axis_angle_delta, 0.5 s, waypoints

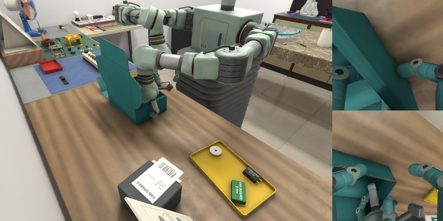R 423 39 121, 0 27 -96, 4 96 27, 74, tips 0 -45 146, 39 22 146, -39 23 147. L 534 76 20, 0 1 -100, -3 100 1, 18, tips 0 23 132, 10 -8 132, -12 -8 132. Base. Camera 874 622 512, -50 -63 -60, -79 62 1

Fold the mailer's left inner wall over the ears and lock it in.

right position: 0.0 2.5 -2.4; rotation: -0.71 -0.53 0.47 8.5; gripper: 7.4; thumb: 0.0 0.0 0.0; index: 0.1 0.1 0.0; middle: 0.0 0.0 -0.1
left position: 0.0 0.1 -0.1; rotation: -0.65 0.75 0.13 0.1; gripper: 1.8; thumb: 0.0 0.0 0.0; index: 0.1 0.1 0.0; middle: -0.1 0.1 0.0
base: 0.0 0.0 0.0
